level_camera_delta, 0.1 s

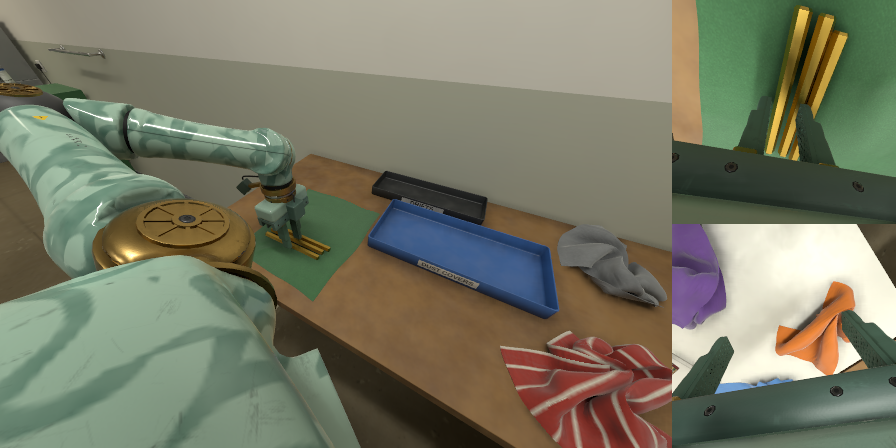R 309 232 -327, 0 100 0, -47 -1 88, 110. L -105 385 375, 7 100 -5, 51 1 86, 27. Base. Head 62 42. Camera 414, 0 67 74, 100 0 0

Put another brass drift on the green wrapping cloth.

L500487499 B500500500 E500500
